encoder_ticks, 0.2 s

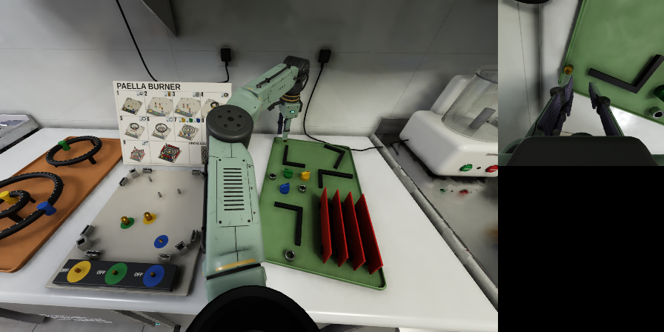R joints -16 106 97 51 -104 -93 45, 897 -106 69, 6 1 -100, -98 -19 -6, 28. Torso joints 616. Base. Head 3 43. Camera 239 4 488, 73 4 -68, 5 -100 0
1861,3260,3146,2628,861,989,2560,28,616,0,0,2048,2082,2537

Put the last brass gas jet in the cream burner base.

1939,3247,3168,2508,875,987,2534,28,615,0,0,2048,2084,2536
